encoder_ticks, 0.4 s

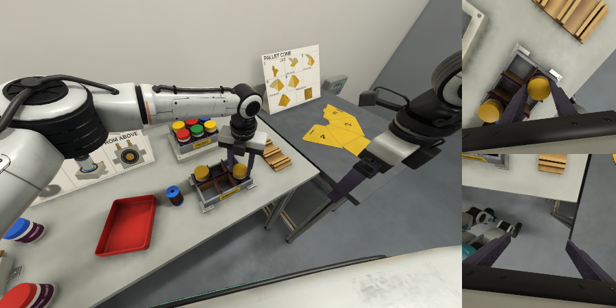R joints 82 89 -67 135 -79 101 29, 290 -350 179, 0 0 -100, 32 -95 0, 128. L joints 95 -9 -105 67 101 -78 48, 453 -102 79, 0 0 -100, -44 -90 0, 51. Torso joints 400. Base. Camera 147 -14 516, 65 -12 -75, -18 -98 0
2982,3061,1286,3585,1144,3194,2373,128,3131,1951,859,2814,3195,1161,2591,51,400,0,0,2048

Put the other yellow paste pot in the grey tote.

2981,3061,1285,3586,1143,3194,2373,128,3136,1948,844,2816,3205,1173,2591,62,400,0,0,2048
